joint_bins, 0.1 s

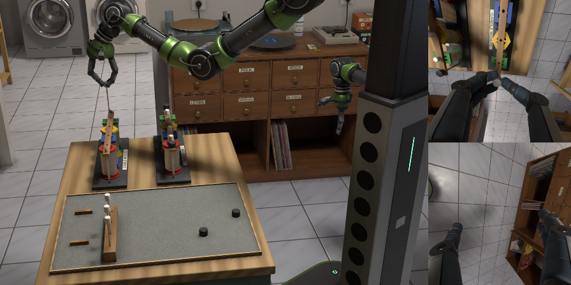R joints 15 -19 112 0 -102 0, 384 -303 820, 50 -13 -86, 83 -22 51, 126, tips 0 -75 146, 12 74 147, -12 74 147. L joints 25 45 70 -20 -82 -150, 676 539 1084, -1 -2 -100, 52 85 -2, 2, tips 0 10 145, 12 -10 146, -12 -9 146. Torso joints 694. Base. Camera -963 1337 1717, 71 -55 -44, -62 -79 -1

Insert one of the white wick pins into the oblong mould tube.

128 128 128 128 128 128 255 128 128 128 128 128 128 128 128 128 128 128 127 128 129 128 0 128 128 128 128 128 128 128 128 128 128 128 128 128
